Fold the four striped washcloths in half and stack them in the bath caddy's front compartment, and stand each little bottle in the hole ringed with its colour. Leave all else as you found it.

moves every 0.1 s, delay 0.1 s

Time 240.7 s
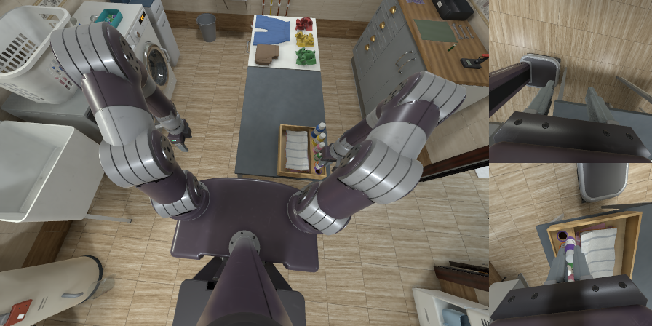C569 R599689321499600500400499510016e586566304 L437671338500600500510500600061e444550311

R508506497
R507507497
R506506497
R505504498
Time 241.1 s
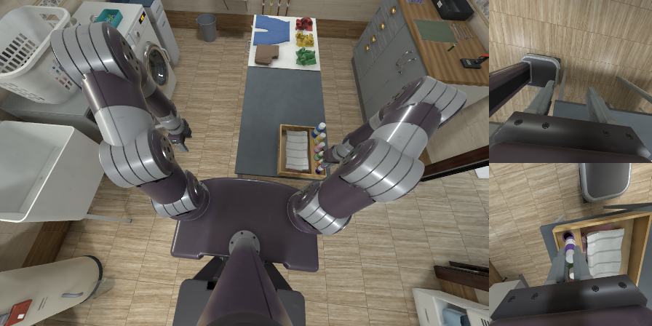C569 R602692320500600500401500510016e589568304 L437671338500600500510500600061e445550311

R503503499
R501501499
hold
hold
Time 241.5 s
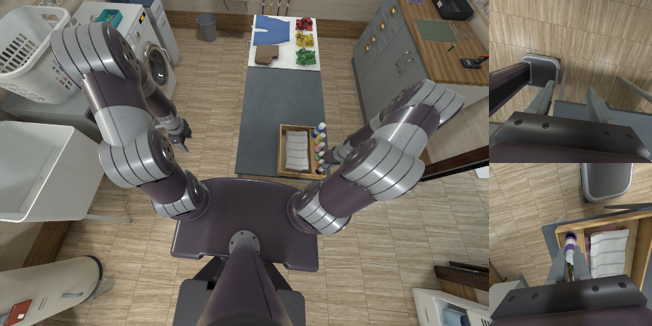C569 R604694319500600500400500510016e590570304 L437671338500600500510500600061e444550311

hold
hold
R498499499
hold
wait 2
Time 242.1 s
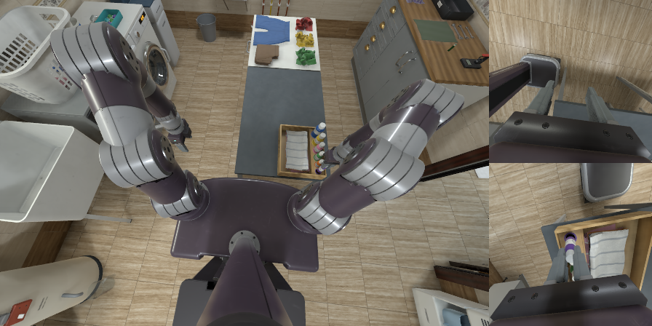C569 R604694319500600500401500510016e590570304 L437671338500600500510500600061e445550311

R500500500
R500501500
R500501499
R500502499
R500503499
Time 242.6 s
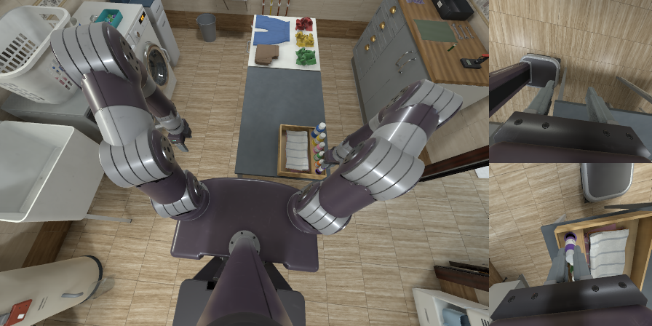C569 R604694320500600500400500510016e590571305 L437671338500600500510500600061e445550311

R499503499
R499503499
R500503499
R500504499
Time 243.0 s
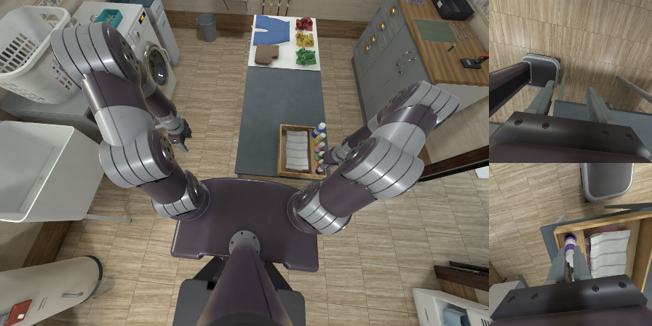C569 R604696320500600500401500510016e591572305 L437671338500600500510500600061e445550311

R499505499
R499505499
R500506499
R500506499
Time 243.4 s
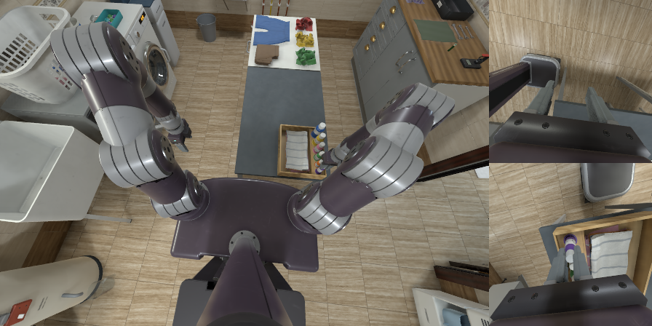C569 R604699320500600500401500510016e592574306 L437671338500600500510500600061e445550311

R500507499
R499508499
R499508499
R500508499
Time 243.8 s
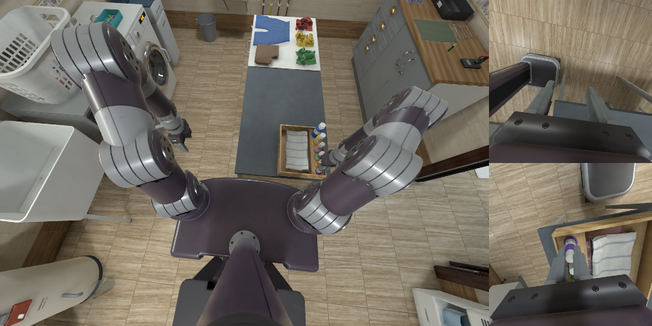C569 R604702320500600500401500510016e593577307 L437671338500600500510500600061e445550311

R500508499
R500506499
R499503499
hold
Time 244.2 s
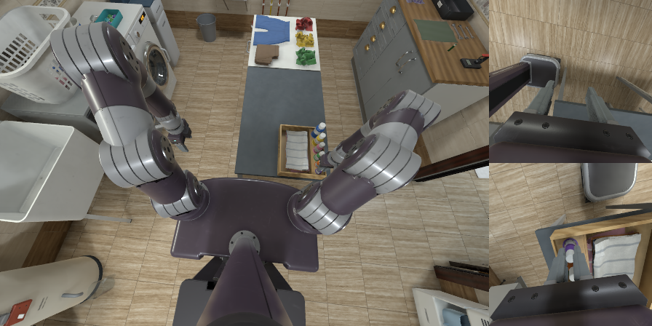C569 R604706320500600500401500510016e594581308 L437671338500600500510500600061e445550311

hold
hold
R500500499500500500516
hold
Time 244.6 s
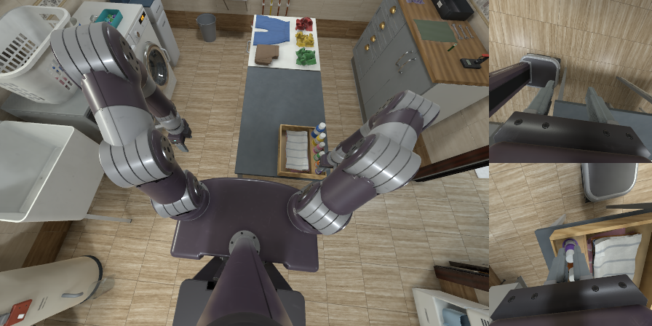C569 R604706320500600500401500510016e594581308 L437671338500600500510500600061e445550311

hold
hold
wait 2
R500496500
R500492500
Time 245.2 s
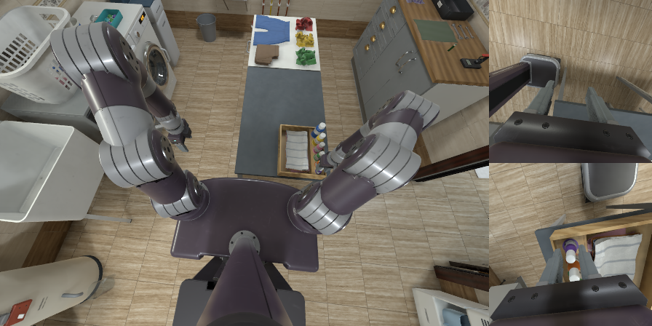C569 R604706320500600500401500510032e594581308 L437671338500600500510500600061e445550311

R499488499
R499484498
R500482499
R500481499500500500504
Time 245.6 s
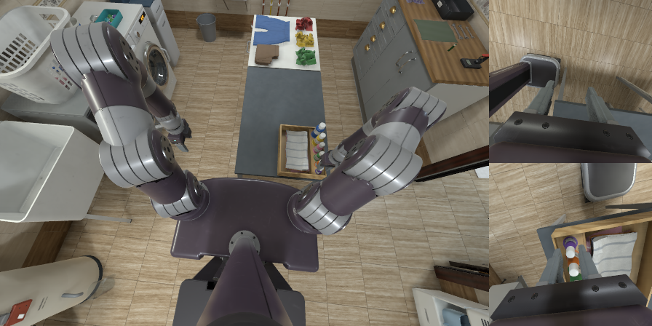C569 R604702319500600500401500510032e592577307 L437671338500600500510500600061e444550311

R497480499
R495478499500500500508
R493475499
R490473499500500500513
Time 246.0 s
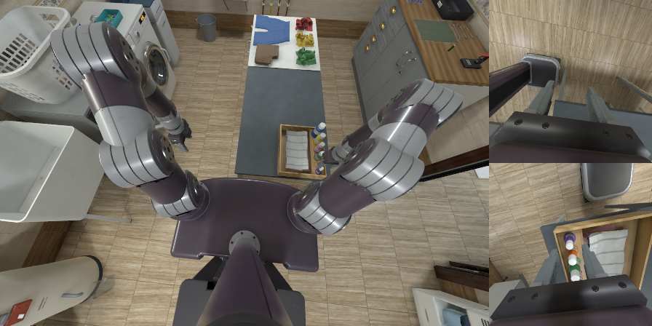C569 R603694320500600500400500510044e589569304 L437671338500600500510500600061e444550311

R486471498
R484470498499500501513
R484469498
R484470498500500500512
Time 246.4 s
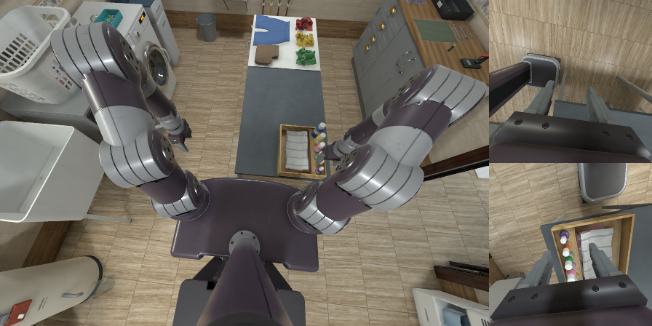C569 R597680319500600500401500510070e582558299 L437671338500600500510500600061e445550311

R483472498
R484473498500500501509
R486477498
R488481498499500501503
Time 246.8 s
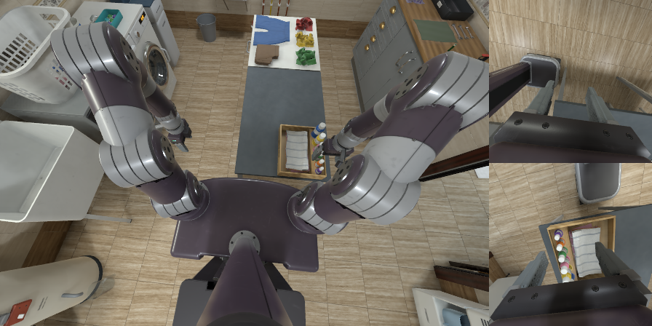C569 R591669319501600500401501510091e573548292 L437671338500600500510500600061e445550311

R491487499
R495492499
R498495499
hold
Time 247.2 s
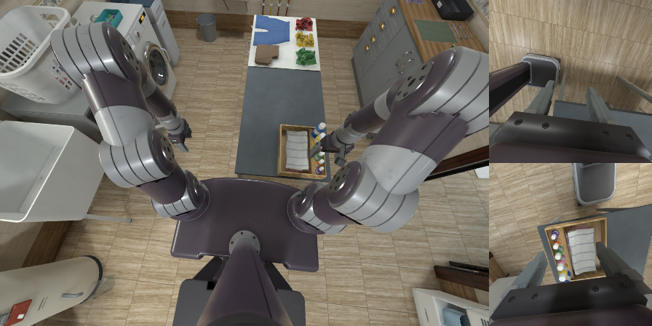C569 R586662319500600500401500510094e568544288 L437671338500600500510500600061e445550311

R500500499
hold
hold
hold
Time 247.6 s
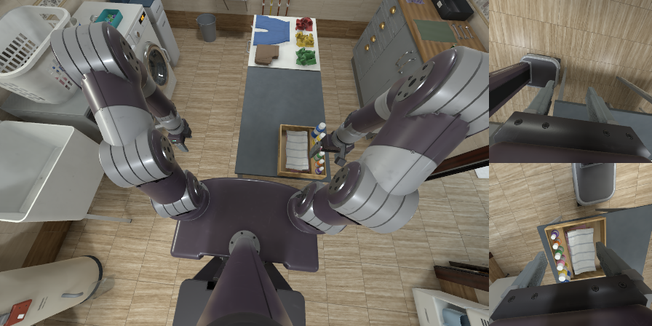C569 R586661319500600500401500510094e568544288 L437671338500600500510500600061e445550311

hold
hold
hold
hold
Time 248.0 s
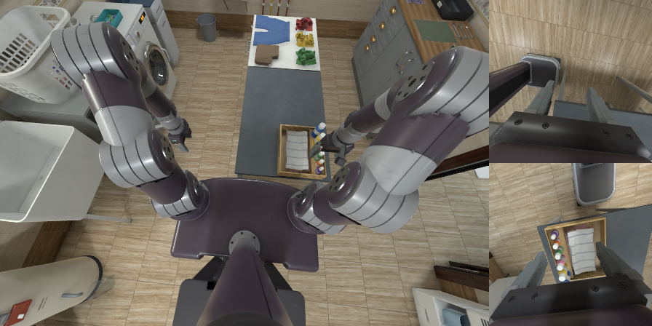C569 R586661319500600500401500510094e568544288 L437671338500600500510500600061e445550311

hold
hold
hold
hold
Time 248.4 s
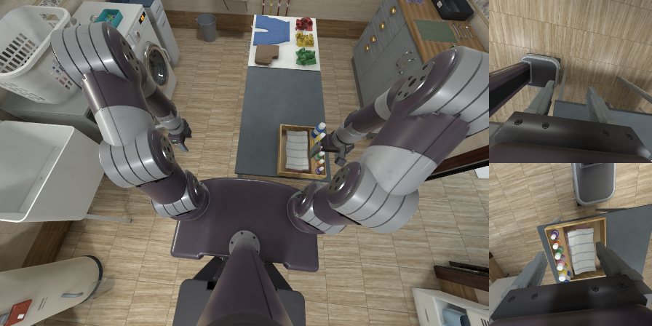C569 R586661319500600500401500510094e568544288 L437671338500600500510500600061e445550311

done
